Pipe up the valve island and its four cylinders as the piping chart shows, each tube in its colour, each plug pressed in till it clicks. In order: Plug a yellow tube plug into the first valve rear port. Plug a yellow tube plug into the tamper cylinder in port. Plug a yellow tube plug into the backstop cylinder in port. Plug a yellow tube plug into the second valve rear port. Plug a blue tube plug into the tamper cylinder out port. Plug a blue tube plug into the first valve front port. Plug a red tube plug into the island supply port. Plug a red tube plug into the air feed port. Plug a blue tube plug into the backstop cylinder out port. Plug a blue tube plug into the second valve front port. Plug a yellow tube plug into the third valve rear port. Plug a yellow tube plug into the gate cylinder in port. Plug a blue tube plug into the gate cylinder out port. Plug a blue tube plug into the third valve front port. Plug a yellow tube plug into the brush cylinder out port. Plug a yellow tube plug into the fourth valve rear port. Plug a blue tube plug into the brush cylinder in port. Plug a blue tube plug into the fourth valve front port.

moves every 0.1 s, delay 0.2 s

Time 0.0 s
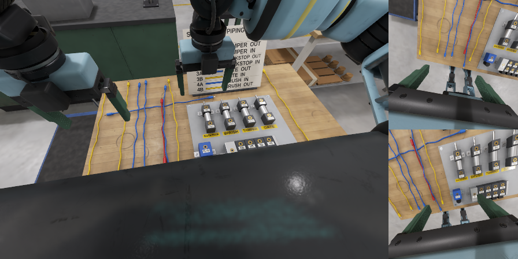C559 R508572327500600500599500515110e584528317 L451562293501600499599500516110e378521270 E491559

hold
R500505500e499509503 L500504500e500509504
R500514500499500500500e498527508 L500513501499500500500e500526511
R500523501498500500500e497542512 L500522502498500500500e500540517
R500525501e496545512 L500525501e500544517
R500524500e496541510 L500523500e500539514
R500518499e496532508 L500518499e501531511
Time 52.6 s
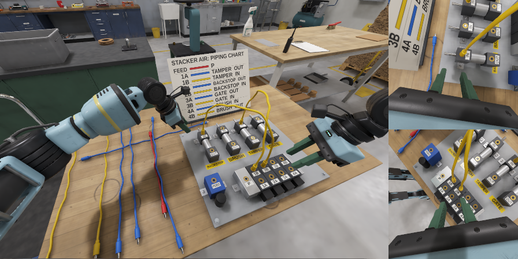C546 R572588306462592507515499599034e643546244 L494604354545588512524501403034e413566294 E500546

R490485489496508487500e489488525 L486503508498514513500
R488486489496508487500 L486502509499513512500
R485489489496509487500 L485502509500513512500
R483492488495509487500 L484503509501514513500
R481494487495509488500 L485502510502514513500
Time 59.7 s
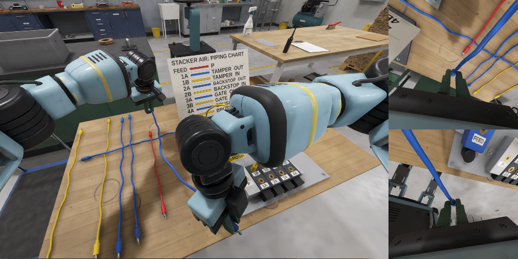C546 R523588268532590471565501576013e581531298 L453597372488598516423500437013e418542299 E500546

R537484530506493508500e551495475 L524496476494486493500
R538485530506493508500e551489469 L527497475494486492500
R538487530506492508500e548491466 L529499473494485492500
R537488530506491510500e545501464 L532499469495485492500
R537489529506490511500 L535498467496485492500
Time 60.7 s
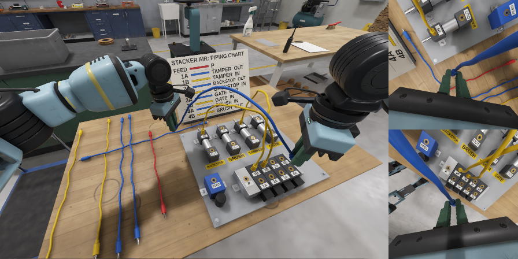C546 R564574298501600498537501593013e631531265 L485594341516599495468501405013e414546298 E500546

R514506527503489512500 L540501470499484490500
R508508528503490512500 L538500472500485491500
R504509528502490512500 L538500473500485491500e509505502
R501511528502489512500 L539500476500484491500e511505502
R498512528502489512500 L540499478501484491500e517506503
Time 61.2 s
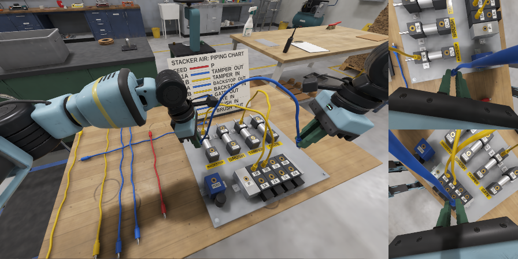C546 R574576313478598503516501599013e638537256 L507594323534594500497501400013e416551298 E500546

R495513529501489512500 L541500479502485491500e520508503
R492515529500488512500 L542500480502485490500e526506504
R489516529499488512500 L543499482502484491500e530507503
R486517529499487512500 L544499483503484491500e536509502
R485518529499487512500 L543501484504485491500
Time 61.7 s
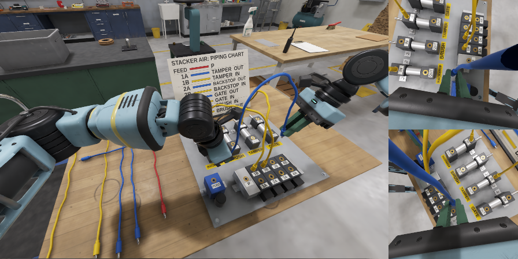C546 R573583329456590496494501600013e634543264 L530595310548587514527501404013e427554300 E500546

R486521527498488510500 L540505485504486492500
R488523523498490508500 L534508488503488494500
R490525517499493507500 L526514491502491495500
R494523510500496504500 L515516495502495497500
R497518504500498501500 L507515497501497499500
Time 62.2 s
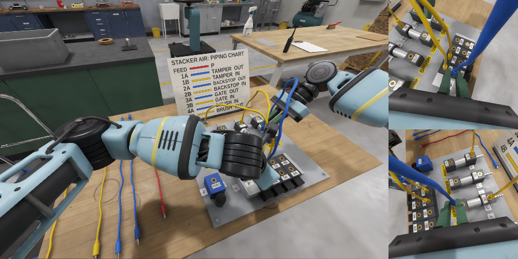C546 R565594344441578481471501596013e619551280 L552596302553578533552500415013e448560299 E500546

R499509502 L502509499
R500503500500500500500 L500503500
hold
hold
hold
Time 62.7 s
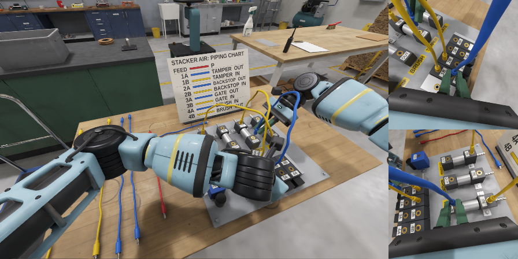C546 R564602347439576478467500594013e614555284 L557602300553576537557500418013e452565297 E500546

hold
R501503502 L500503500
R501506503 L500506500
R500507503 L500507500501500499500e498501500
R501507503 L499507499
R501507501 L500506499
